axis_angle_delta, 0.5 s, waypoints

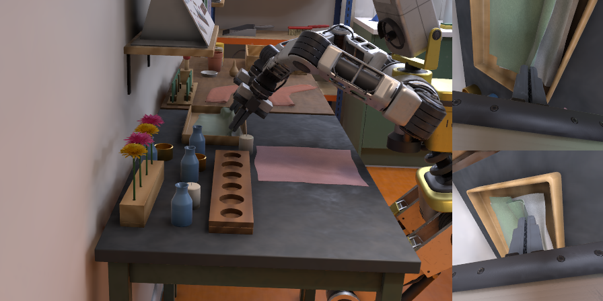R 542 -276 842, 54 6 -84, -83 -9 -54, 2. L 518 -65 842, 54 6 -84, -83 -9 -54, 2. Base. Camera 346 1585 1352, 11 -94 -33, -99 -13 3

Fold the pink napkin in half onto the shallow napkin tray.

right position: -0.1 -0.1 0.1; gripper: 2.0
left position: -0.2 -0.1 0.1; gripper: 2.0
